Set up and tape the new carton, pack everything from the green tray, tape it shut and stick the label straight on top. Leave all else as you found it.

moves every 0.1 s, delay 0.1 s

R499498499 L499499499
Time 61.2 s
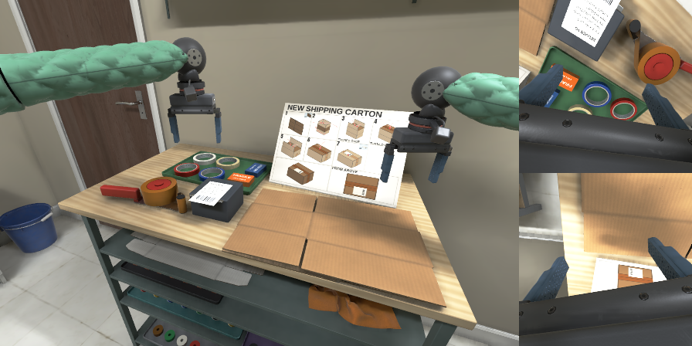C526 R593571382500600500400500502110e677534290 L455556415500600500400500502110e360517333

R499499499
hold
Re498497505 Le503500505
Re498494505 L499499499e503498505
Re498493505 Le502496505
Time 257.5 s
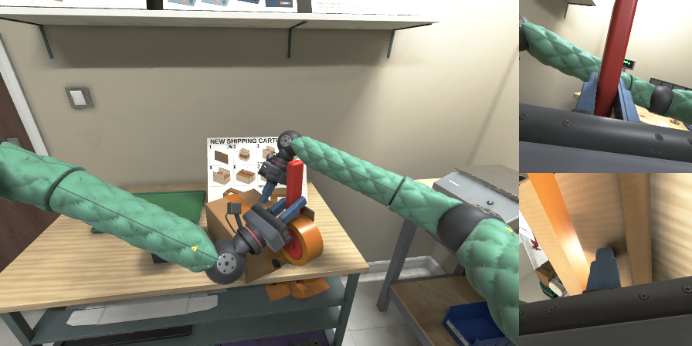C526 R502612423458586472572550548000e614584350 L524575370576462553554493416022e370539345

hold
L499498502
L496498506500501500500
L494498509500501501500
L494498509
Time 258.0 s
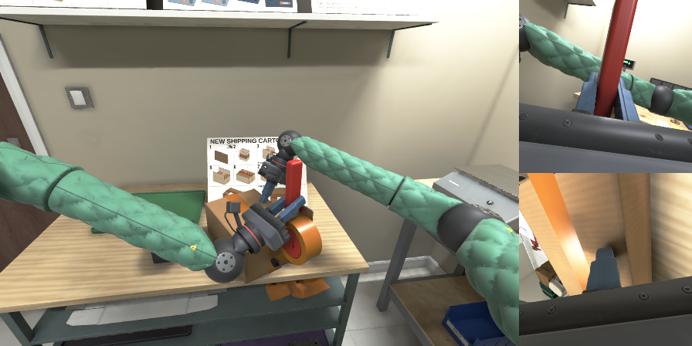C526 R502612423458586472572551548000e614584350 L523575371576462552554493416022e369539345

L495498508
L496498506
L497498505
L497498505
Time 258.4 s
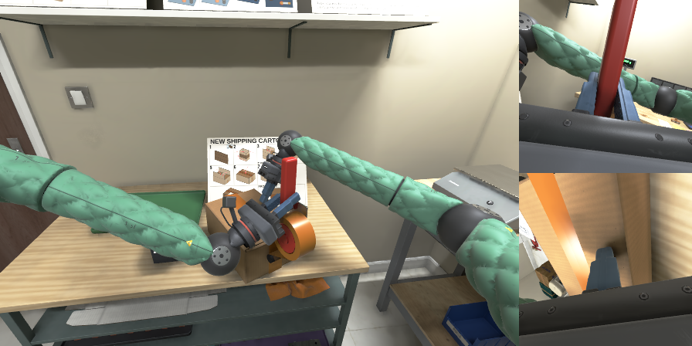C526 R502612423458586472572550548000e614584350 L521575375577463552553492416022e366539343

L498498504
hold
hold
L501495499e503495501
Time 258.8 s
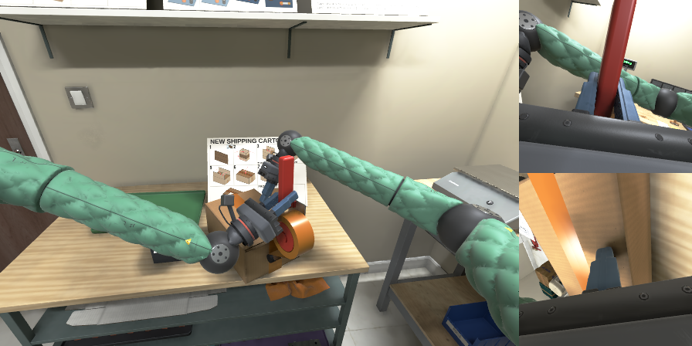C526 R502612423458586472572550548000e614584350 L520574376577463553553490416022e365539343

L502491498e502492500
L502487498e501492499
L501485499e499492498
L500484499e500492498
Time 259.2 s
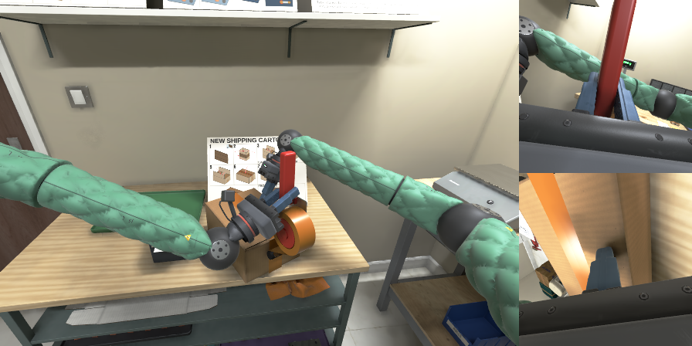C526 R502611423458586472572551548000e614584350 L520571376577463553554492416022e365536342

L500484499e500492498
L500484500e501492498
L500485500
L499486502501500500500
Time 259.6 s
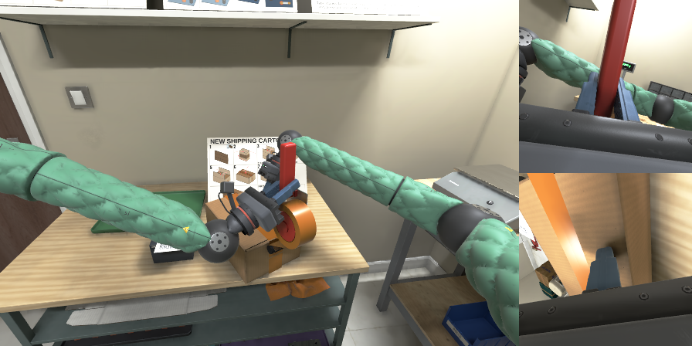C526 R502612423458586472572550548000e614584350 L520566376577463553554491416022e364533341

L497487505
L496488507501500500500
L495490508501499500500
L494493509501499501500
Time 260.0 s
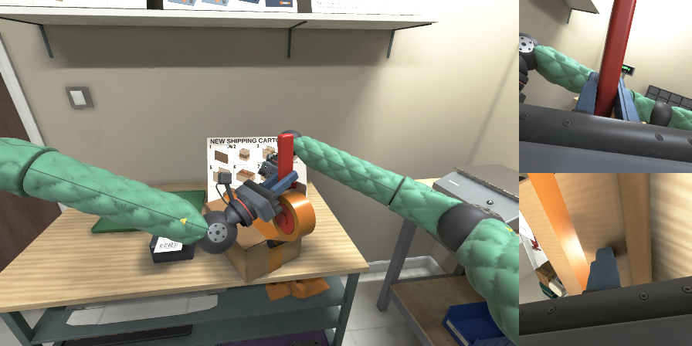C526 R502612423458586472572550548000e614584350 L519561378576463553553488416022e363531339

L493496511501499501500e496499497
L492498512501499501500e496500497
L493498511502499501500e497501498
L495499507
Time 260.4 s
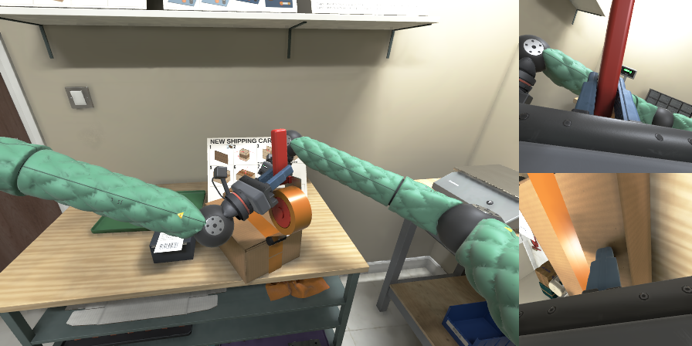C526 R502612423458586473572550548000e614584350 L516560382575463555553483417022e360531338

L498499504
hold
hold
L498500503
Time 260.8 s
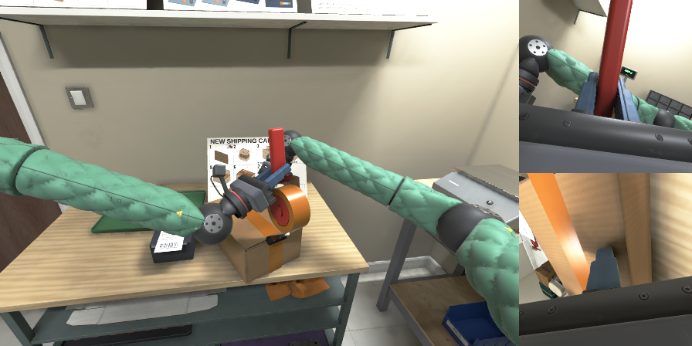C526 R502612423458586473572550548000e614584350 L515560383575464556553482417023e359531337

L496500506
L492500513
L488500519504500502500
L485499523e493504495
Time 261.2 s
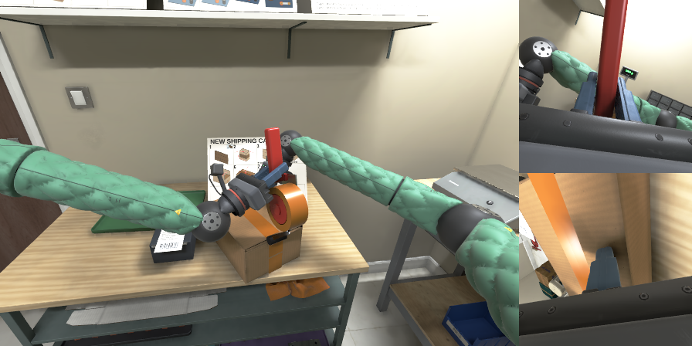C526 R502612423458586472572550548000e614584351 L513560387575464556553481417024e358532336

L485498523505499502500e494503496
L485498524505499502500e496504497
L485501524504499502500e494506497
L486503521e496508498
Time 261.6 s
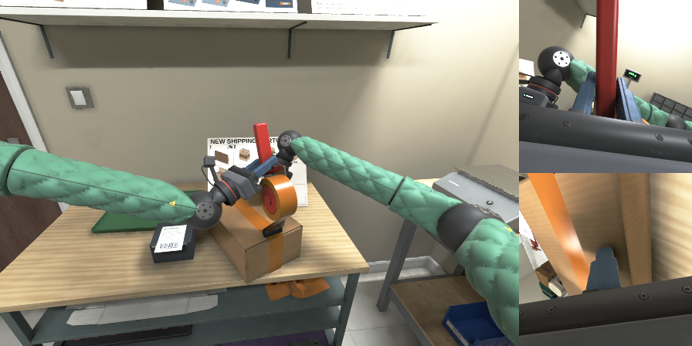C526 R502612423458586472572550548000e614584351 L507559396575463555553482417026e354532333

L486503520501499501500e495508498
L486504521500499501500e497507499
L486504522499500500500e497505499
L481505530496500498500e496508499
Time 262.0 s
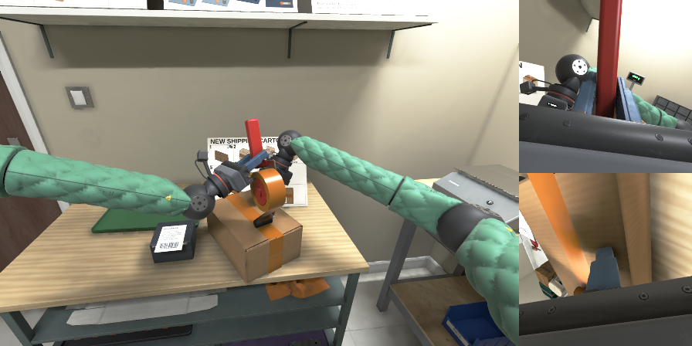C526 R502612423458586472572550548000e614584351 L502559405574463556553480417025e352534332

L476505537492500496500e494512498
L473506542490500495500e495513499
L472507542489499494500e497512500
L472509542488499494500e500510502
